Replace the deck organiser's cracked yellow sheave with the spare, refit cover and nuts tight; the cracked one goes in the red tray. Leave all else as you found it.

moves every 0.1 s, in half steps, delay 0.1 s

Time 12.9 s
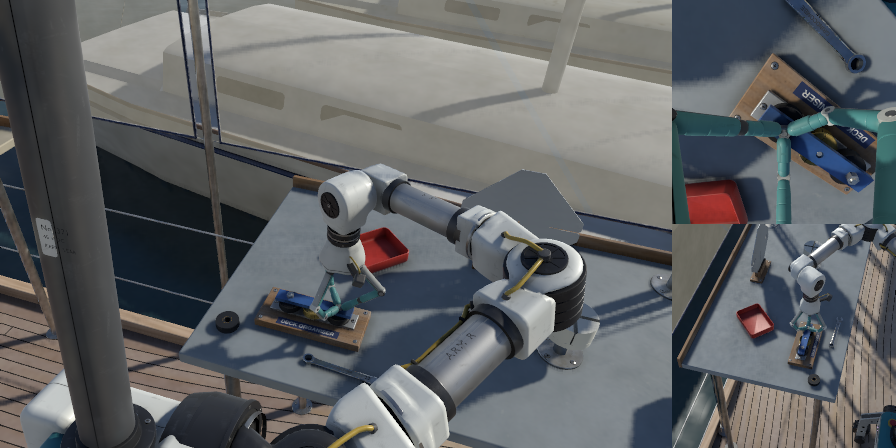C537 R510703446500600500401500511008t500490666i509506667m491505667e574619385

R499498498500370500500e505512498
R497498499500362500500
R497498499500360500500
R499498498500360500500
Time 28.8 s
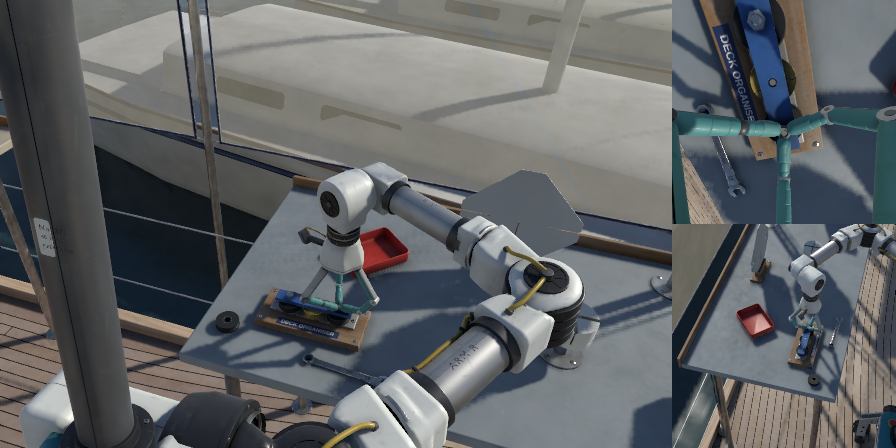C537 R510702446500600500573500568009t500490667i510505667m490505667e575628385

R500498500500354500500
R500498500500354500500
R500498500500354500500
R500498500500362500500
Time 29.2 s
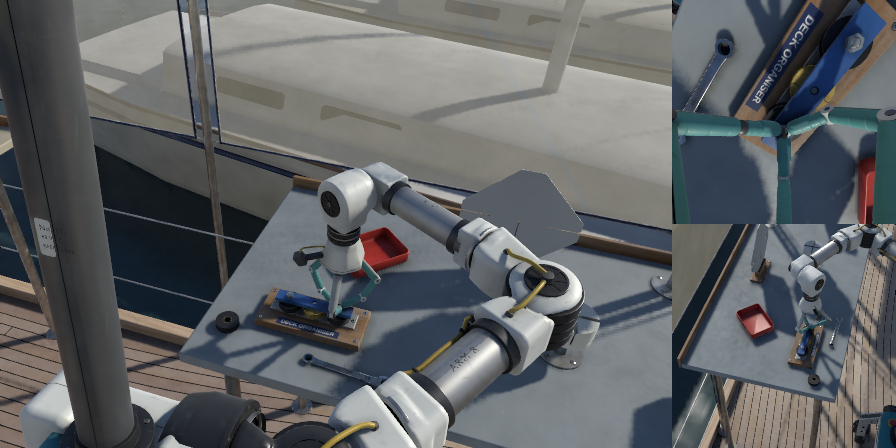C537 R511702446500600500499500600009t500490667i510505667m491505667e575629385

R498498501500400500500
Ri492498497
hold
R497498499500496500500
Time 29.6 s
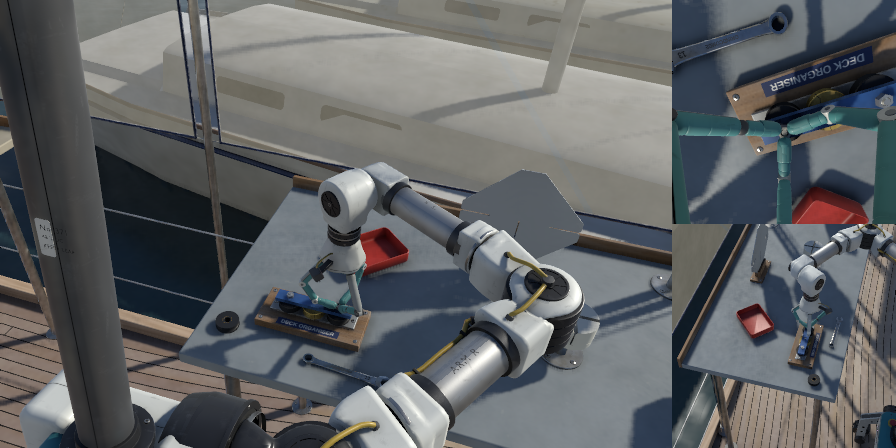C537 R511702446500600500456500590008t500490666i510505668m491505666e575630386

Re503496497
hold
Rt500503499i493498497m505498497
Rt500504499m506497497
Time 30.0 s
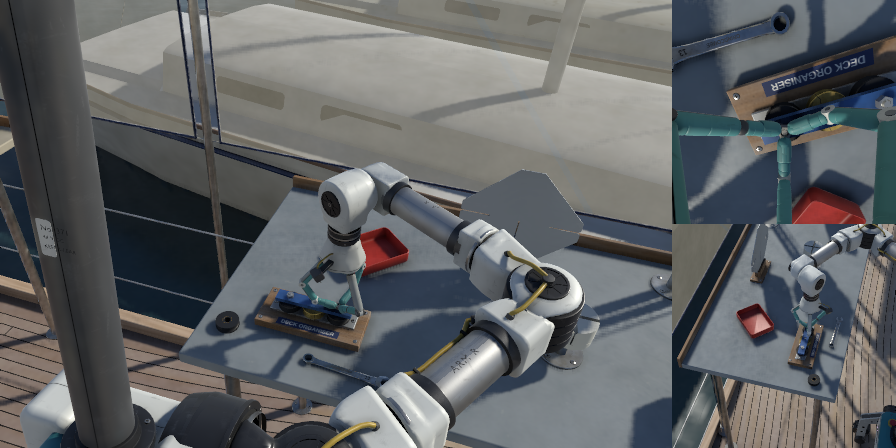C537 R511702446500600500456500590009t500490667i510505668m491506666e575630385

R498498501500502500500t500502499i496499498m503499498
R498498501500506500500t500500499i500499500m501500500
R498498501500518500500t500499499i501500500m499500500
R497498499500534500500t500498500i501501500m498501500
R497498499500564500500t500498500i501502500m497501500
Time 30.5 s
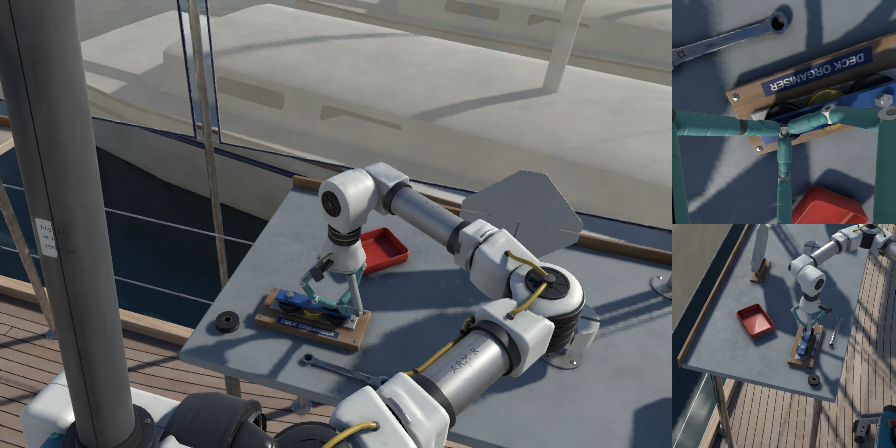C537 R511702446500600500459500591010t500489667i511505668m491506667e575630385

R497498499500598500500t500498500i502502500m497502500
R497498499498626501500t500495500i504502499m496502500e501492497
R497498499498640501500i503502500m497502501
R497498497500644500500
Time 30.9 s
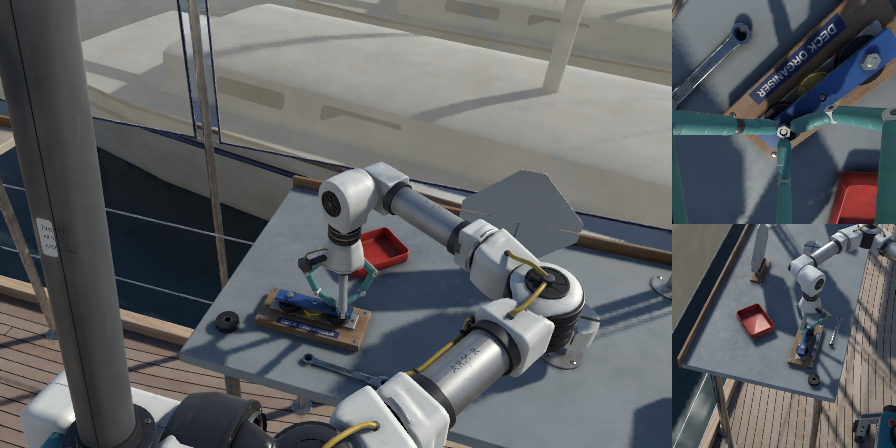C537 R511702446500600500505500600017t500485667i514507668m487508667e575629385

R497498497499644498500t500500501
R497498497499644498500m499500500
R497498499500646500500e501492497
R497498499500646500500
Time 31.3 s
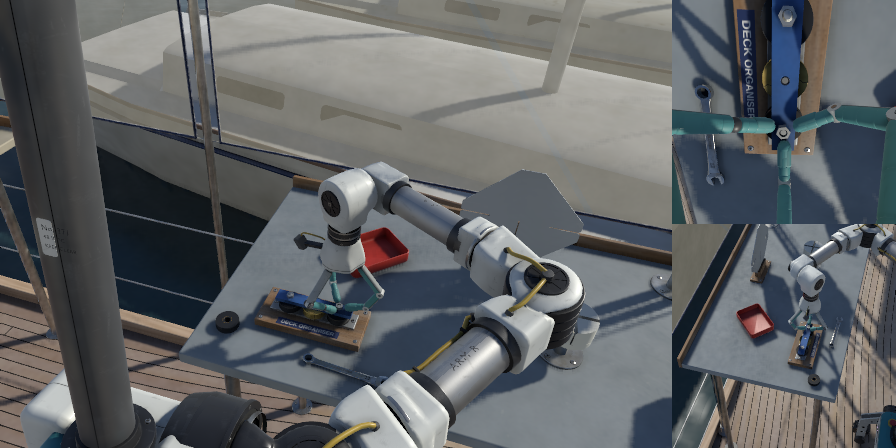C537 R511702446500600500583500555022t500483668i515509668m485509667e575628386

R499498498500646500500
R499496498500646500500
R499498498500646500500e499492498
R497498499500646500500
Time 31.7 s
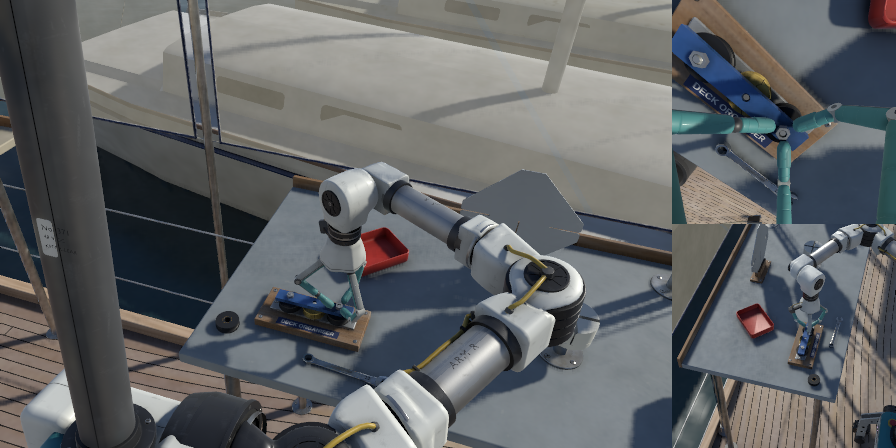C537 R511702446500600500597500475022t500483668i515509668m485509667e575626385

R497498497499646498500
R497498499499646498500
R497498499499646498500e501492497
R497498499500646500500
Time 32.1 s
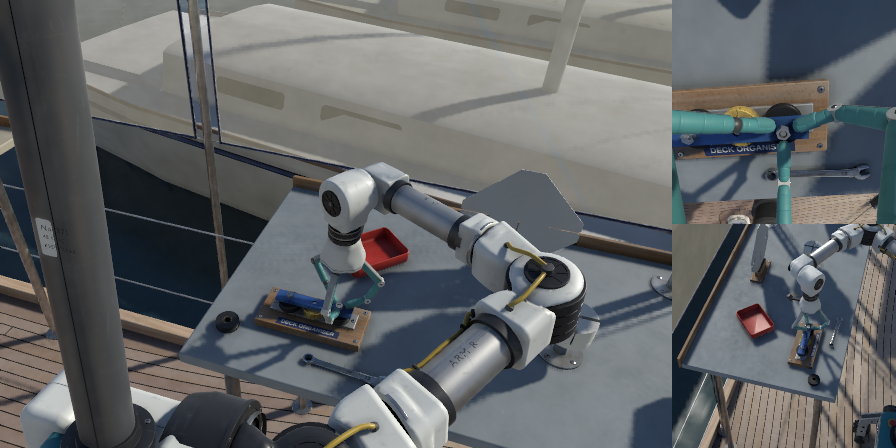C537 R511702446500600500546500411022t500483668i515509668m485509667e575625385

R497496497502646499500
R497498497500646500500e499490498
R497498499499644498500
R497498499500644500500
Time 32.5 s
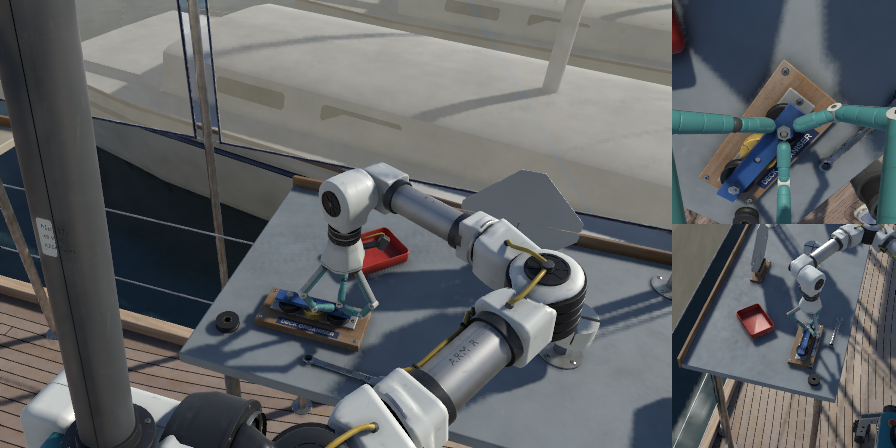C537 R511702446500600500474500403022t500483668i515509668m485509667e575623385

R498496501500646500500e500486496
R499498498500646500500
R499496498500646500500
R497498499500620500500
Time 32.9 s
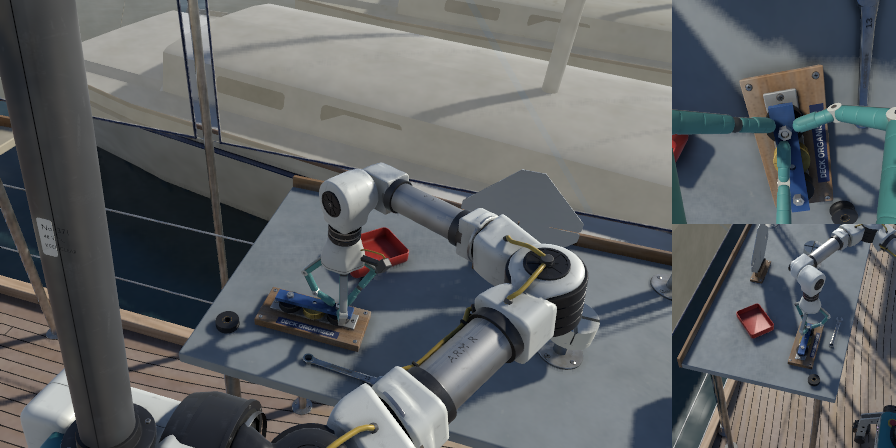C537 R511702446500600500407500464022t500483668i515509668m485509667e574620385

R497498499500576500500
hold
hold
hold
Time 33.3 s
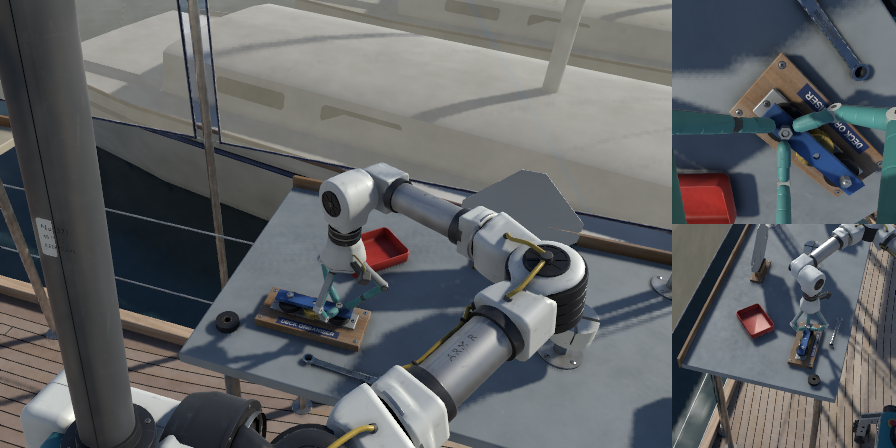C537 R511702446500600500400500506022t500483668i515509668m485509667e574619385

hold
R497498499500498500500t500503500i497499500m502499500
R497498497500494500500t500505500i495497500m504498500
R497498497500490500500t500505500
R497498499500486500500t500505500i495497500m504498500
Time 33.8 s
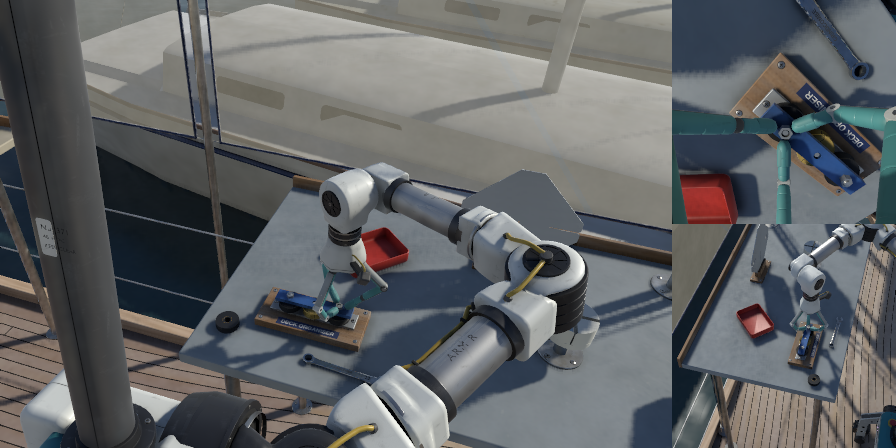C537 R511702446500600500400500505015t500487668i512507668m487507667e574620385

R497498499500474500500t500505500i495497500m504498500
R497498499500460500500t500501499i500500499m504498500
R497498499500424500500t500502499i497498498m501499499e502504499
R497498499500392500500t500504497i494496496m504498497
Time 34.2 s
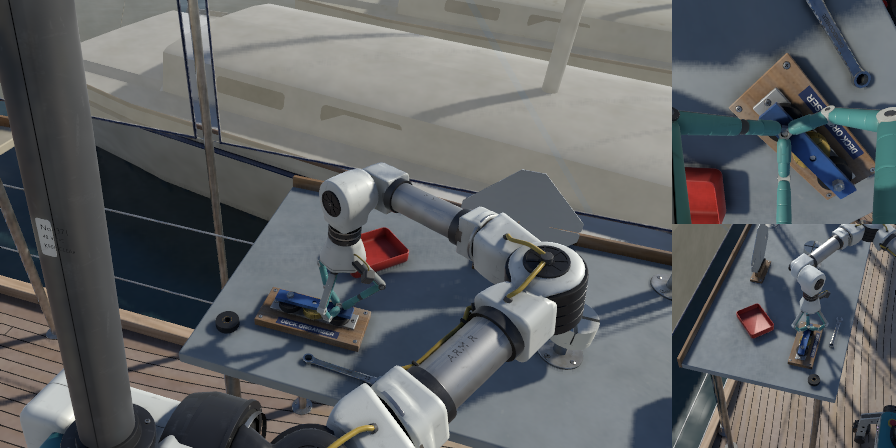C537 R511702446500600500400500492010t500490668i510506669m490506668e574620385

R497498499500368500500
R497498499502358499500m505498497
R497498499502354499500t500505497i494496496m505497497
R497496499502354499500m506497497e501512502
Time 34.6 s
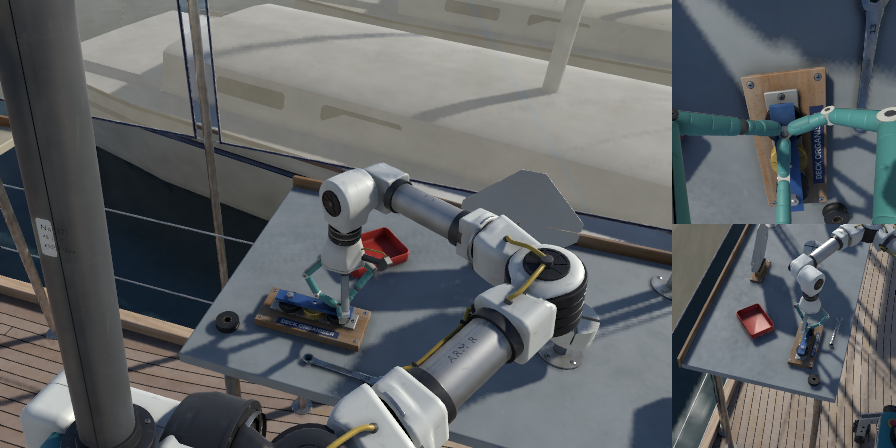C537 R511702446499600500427499432009t500490667i510506668m490506667e574622385

R497496499500354500500i493495496
R497496499500354500500t500505497
R499496498500354500500m506497496
R499496498502354499500e504510498
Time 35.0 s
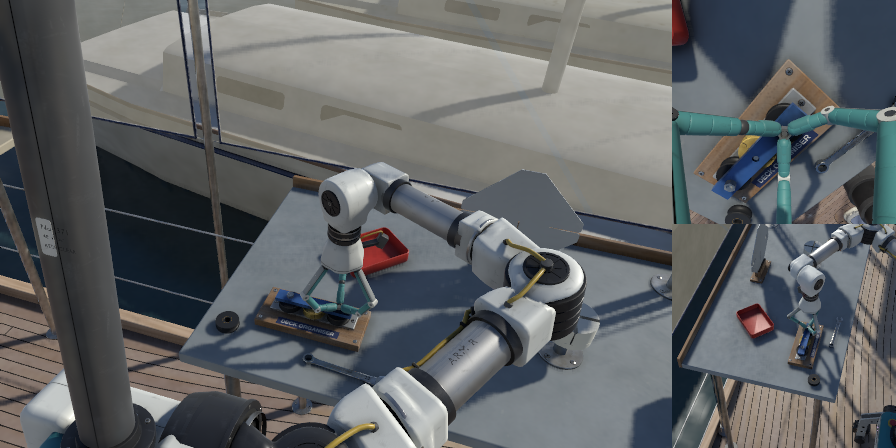C537 R510702446500600500512500401009t500490667i509506668m490506667e575624385

R499496498502354499500
R499496498500354500500
R499496498500354500500
R499498498500356500500e502510499
